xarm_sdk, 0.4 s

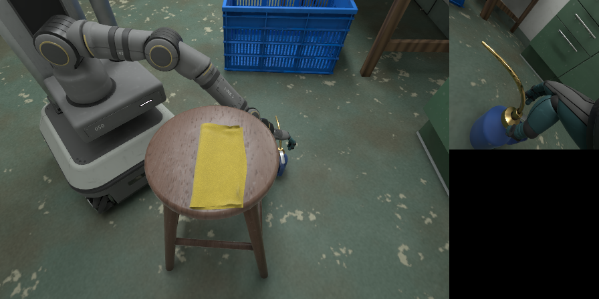R 494 436 137, 9 10 -99, 64 75 14, 54, tips 13 6 104, 17 73 105, 3 73 105. Camera 796 -69 879, -47 37 -80, 65 76 -3
arm.set_servo_cartesian([494.5, 436.4, 137.1, 172.2, 0.1, 139.4])
arm.set_gripper_position(570)
arm.move_thumb(12.6, 6.0, 104.2)
arm.move_index(17.4, 72.5, 105.2)
arm.move_middle(3.5, 72.7, 105.2)

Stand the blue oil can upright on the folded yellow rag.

arm.set_servo_cartesian([495.7, 437.3, 107.1, 171.9, -0.2, 139.4])
arm.set_gripper_position(572)
arm.move_index(17.3, 72.7, 105.2)
arm.move_middle(3.5, 72.9, 105.2)
